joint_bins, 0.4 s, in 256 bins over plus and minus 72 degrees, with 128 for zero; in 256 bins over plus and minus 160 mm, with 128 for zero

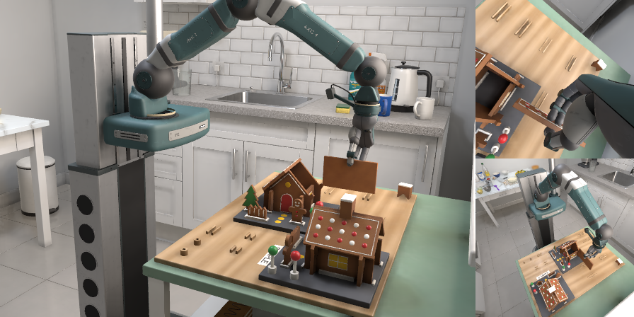R joints -7 45 77 57 -74, 623 41 144, -9 -59 -80, 12 79 -60, 2, tips 9 19 117, 20 35 106, 6 37 104. Torso joints 685. Base. Camera 886 -1111 489, -43 86 -28, 89 45 2

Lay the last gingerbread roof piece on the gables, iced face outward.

133 121 136 128 191 0 128 128 128 128 128 128 128 128 128 128 128 128 128
